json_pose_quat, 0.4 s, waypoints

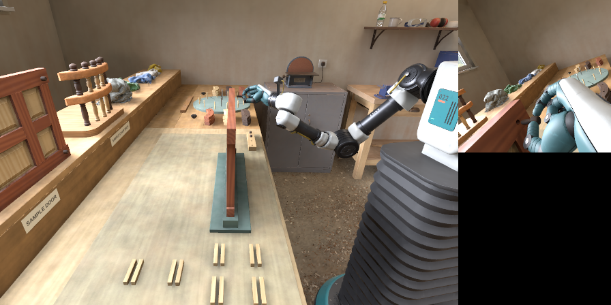R 586 -461 321, 90 -33 -29, -23 -91 34, 2, tips 18 34 106, 19 59 108, 6 44 68, -10 42 60, -21 41 54. Base. Camera 837 611 598, -16 -88 -44, -98 18 1
{"arm": {"position": [0.586, -0.461, 0.321], "rotation": [0.209, 0.803, 0.005, 0.558], "gripper": 0.002, "thumb": [0.018, 0.034, 0.106], "index": [0.019, 0.059, 0.108], "middle": [0.006, 0.044, 0.068], "ring": [-0.010, 0.042, 0.060], "little": [-0.021, 0.041, 0.054]}, "base": [0.000, 0.000, 0.000]}

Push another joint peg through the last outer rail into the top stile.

{"arm": {"position": [0.594, -0.463, 0.322], "rotation": [0.222, 0.809, -0.010, 0.545], "gripper": 0.000, "thumb": [0.018, 0.036, 0.105], "index": [0.019, 0.057, 0.107], "middle": [0.006, 0.044, 0.067], "ring": [-0.010, 0.041, 0.060]}}
